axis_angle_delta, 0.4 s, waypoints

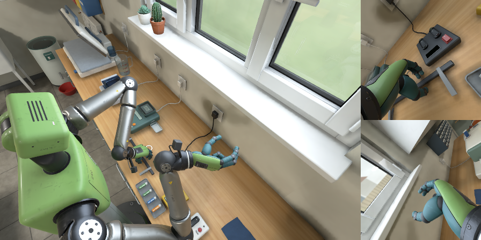R 564 -203 428, 96 28 -5, 28 -96 -6, 55, tips 15 12 124, 24 82 125, 7 82 125, -10 40 66, -22 39 59. L 321 111 16, -3 11 -99, -99 -11 1, 36, tips 15 -23 124, 24 -76 125, 7 -71 125, -10 -40 61, -21 -40 56. Camera 254 -420 981, 31 55 -77, 87 -50 0

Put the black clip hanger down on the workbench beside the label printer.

right thumb: 0.0 -0.1 0.0; index: 0.0 -0.1 0.0; middle: 0.0 0.0 0.0; ring: 0.0 0.0 0.0; little: 0.0 0.0 0.0
left position: 0.1 -0.4 1.1; gripper: 3.6; thumb: 0.0 0.0 0.0; index: 0.0 0.1 0.0; middle: 0.0 0.0 0.0; ring: 0.0 0.1 0.4; little: 0.0 0.1 0.3
